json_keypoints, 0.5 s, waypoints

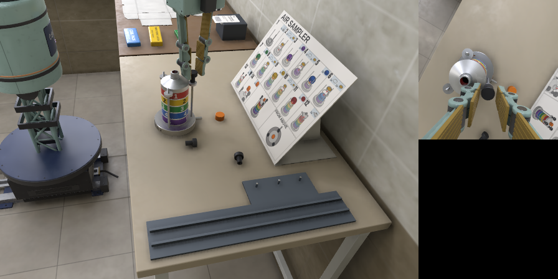R 599 -588 189, 0 0 -100, 92 39 0, 32. Base. Camera 430 -1359 632, 22 72 -66, 97 -23 7
{"arm": {"points": [599.1, -588.0, 309.1, 575.4, -598.2, 189.1, 623.4, -578.1, 189.2]}, "base": [0.0, 0.0, 0.000]}

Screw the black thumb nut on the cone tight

{"arm": {"points": [599.1, -588.3, 309.2, 590.3, -612.5, 189.1, 608.6, -563.7, 189.2]}, "base": [-0.1, -0.1, 0.000]}
